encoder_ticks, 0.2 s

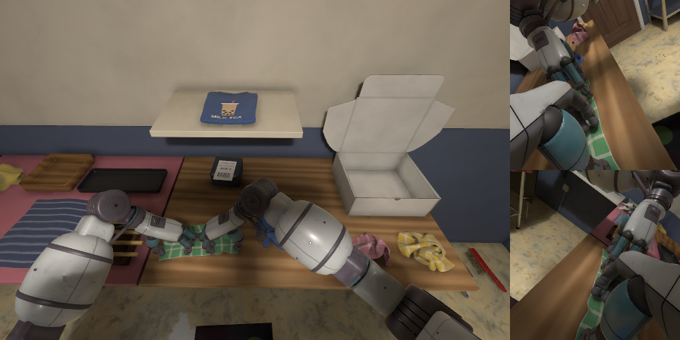R joints 47 20 -51 100 60 -75 -40, 542 101 808, 0 0 -100, -6 100 0, 59, tips 22 19 154, 30 98 155, 6 98 155. L joints 22 31 -5 107 66 -91 -62, 531 261 808, 0 1 -100, -15 99 1, 58, tips 21 -18 153, 30 -97 154, 6 -98 154. Torso joints 524. Base. Head 0 43. Camera 165 0 1503, 73 0 -68, 0 -100 0
2583,2274,1473,3190,2736,1190,1590,59,22,19,154,30,98,155,6,98,155,2293,2405,1992,3268,2804,1012,1339,58,21,-18,153,30,-97,154,6,-98,154,524,0,0,2048,2047,2538

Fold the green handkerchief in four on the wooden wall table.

2580,2274,1472,3187,2733,1194,1588,58,22,19,154,30,97,155,6,98,155,2289,2404,1992,3267,2802,1017,1336,58,21,-19,153,30,-97,154,6,-97,154,524,0,0,2048,2046,2538
